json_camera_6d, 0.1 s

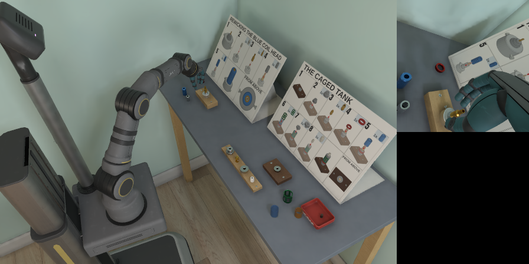R -2 -207 1515, 11 69 71, 48 -67 57, 27, tips 13 19 105, 20 59 106, 6 59 106. Base. Camera 1852, -10 -70 -71
{"arm": {"position": [-0.002, -0.207, 1.515], "rotation": [-0.871, -0.277, 0.406, 0.478, -0.666, 0.572], "gripper": 0.027, "thumb": [0.013, 0.019, 0.105], "index": [0.020, 0.059, 0.106], "middle": [0.006, 0.059, 0.106]}, "base": [0.000, 0.000, 0.000]}

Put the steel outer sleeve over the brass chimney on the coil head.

{"arm": {"position": [-0.044, -0.199, 1.542], "rotation": [-0.871, -0.276, 0.405, 0.478, -0.666, 0.573], "gripper": 0.028, "thumb": [0.013, 0.019, 0.105], "index": [0.020, 0.059, 0.106], "middle": [0.006, 0.059, 0.106]}, "base": [0.000, 0.000, 0.001]}
